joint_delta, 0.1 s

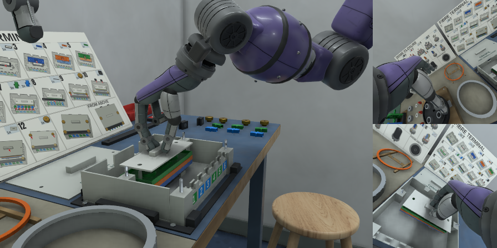R joints 38 5 -56 100 -8 -88 56, 423 60 72, 0 0 -100, 100 1 0, 8, tips 15 35 125, 24 58 125, 7 58 125, -10 43 56. L joints 64 91 -57 125 62 -55 43, 412 353 255, 0 0 -100, -100 0 0, 96, tips 15 12 123, 21 -106 124, 4 -106 125, -13 -107 122. Torso joints 509. Base. Camera 153 520 245, 41 -87 -25, -90 -43 -1

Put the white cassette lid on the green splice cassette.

R500499500497499503501492t501512496i499495498m499494497r500500500 B500500500
